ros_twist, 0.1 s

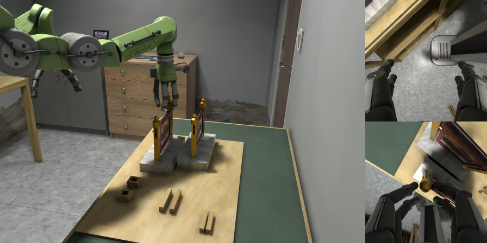R 615 -100 179, 0 0 -100, -19 -98 0, 31, tips 18 -23 146, 18 23 147, -18 23 146, -18 -23 146. L 307 129 222, -1 -30 -95, -100 2 0, 126, tips 18 74 147, 18 -74 147, -18 -74 147, -18 74 147. Base. Camera 58 -990 549, 54 75 -38, 82 -58 1

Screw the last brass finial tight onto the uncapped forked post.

right_twist: {linear: {x: -0.001, y: 0.003, z: -0.004}, angular: {x: 0.00, y: 0.00, z: 0.00}}
right_gripper: {position: 0.023}
right_thumb: {thumb_x: 0.000, thumb_y: 0.000, thumb_z: 0.000}
right_index: {index_x: 0.000, index_y: 0.000, index_z: 0.000}
right_middle: {middle_x: 0.000, middle_y: 0.000, middle_z: 0.000}
right_ring: {ring_x: 0.000, ring_y: 0.000, ring_z: 0.000}
left_twist: {linear: {x: 0.000, y: 0.000, z: 0.000}, angular: {x: 0.00, y: 0.00, z: 0.00}}
left_gripper: {position: 0.126}
left_thumb: {thumb_x: 0.000, thumb_y: 0.000, thumb_z: 0.000}
left_index: {index_x: 0.000, index_y: 0.000, index_z: 0.000}
left_middle: {middle_x: 0.000, middle_y: 0.000, middle_z: 0.000}
left_ring: {ring_x: 0.000, ring_y: 0.000, ring_z: 0.000}
cmd_vel: {linear: {x: 0.000, y: 0.000}, angular: {z: 0.00}}
